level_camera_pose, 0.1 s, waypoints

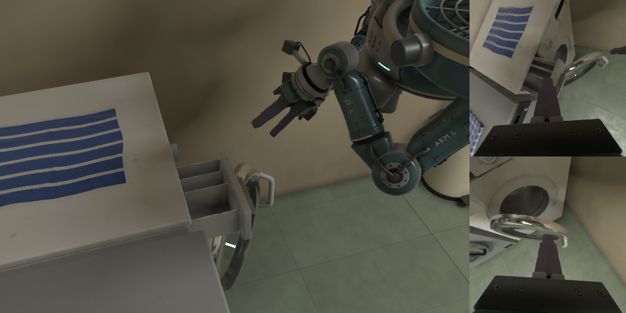R 93 839 1030, -58 81 4, 29 16 94, 0. L 36 615 789, -60 77 22, 67 33 67, 0. Camera 1595, -2 67 74, 100 2 0
R523710508442581504529516594000 L509654447440577522567533567000

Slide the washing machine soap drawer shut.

R523717508442581504529516594000 L509661447440577522567533567000
